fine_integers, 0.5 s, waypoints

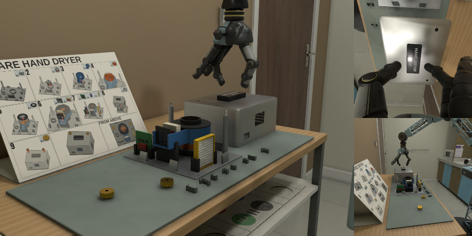R 760 -264 181, 0 0 -100, 99 13 0, 59, tips 0 -42 176, 30 119 162, 0 40 178, -30 122 159. Camera 14 625 339, 73 -64 -24, -66 -75 -1
75986,-26389,18121,-20668,-23636,46,5905,0,-4239,17595,3034,11885,16206,0,3996,17798,-3034,12238,15911

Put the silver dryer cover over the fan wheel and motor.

76099,-26310,14386,-20674,-23633,50,5962,0,-4283,17600,3034,12441,15644,0,3994,17796,-3034,12579,15576
